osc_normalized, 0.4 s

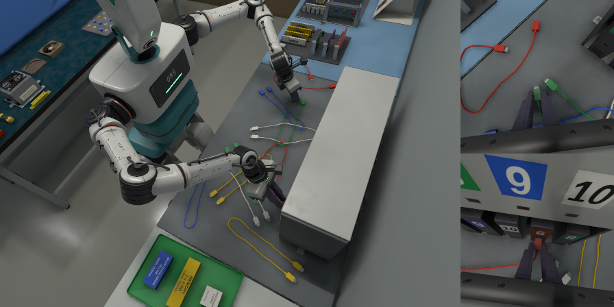R 611 -150 59, 48 0 -88, 0 -100 0, 16. L 473 357 18, 21 27 -94, 79 -61 0, 16. Base. Camera 711 -481 968, -33 41 -85, 88 46 -13

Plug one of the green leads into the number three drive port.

[-0.002, -0.002, 0.000, 0.003, 0.004, -0.003, 0.53, -0.007, -0.027, 0.191, 0.009, -0.013, -0.112, 1.00, 0.000, 0.000, 0.000]
